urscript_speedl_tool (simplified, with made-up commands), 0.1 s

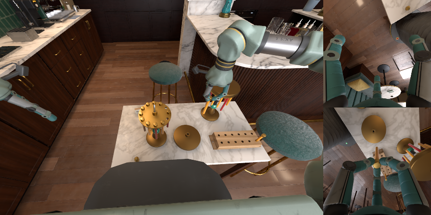R 216 377 379, 1 100 0, 78 0 62, 13, tips 0 -15 146, 13 7 146, -13 7 146. L -416 299 207, 0 100 0, 100 0 6, 142, tips 0 82 147, 71 -41 147, -71 -41 147. Base. Camera 759, 0 76 64, 100 0 0

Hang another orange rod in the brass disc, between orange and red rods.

right: speedl(in_tool([0.165, -0.146, -0.086, -0.06, -0.06, -0.12]), a=5)
right: rq_move(255)
right: set_thumb([0.000, 0.000, 0.000])
right: set_index([0.000, 0.000, 0.000])
right: set_middle([0.000, 0.000, 0.000])
left: speedl(in_tool([-0.001, -0.003, 0.001, 0.00, 0.00, 0.00]), a=5)
left: rq_move(0)
left: set_thumb([0.000, 0.000, 0.000])
left: set_index([0.000, 0.000, 0.000])
left: set_middle([0.000, 0.000, 0.000])
set_base([0.000, 0.000, 0.00])
